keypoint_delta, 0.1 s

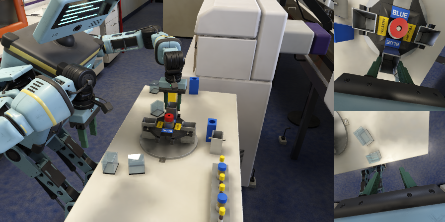R -240 531 708, 0 100 1, -19 1 -98, 55. L 32 601 1038, 0 100 -1, -98 0 18, 43. Base. Camera 727, 1 52 86, 100 -1 0

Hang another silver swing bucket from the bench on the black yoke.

R500500500 L499522501510500497490500501 B500500500
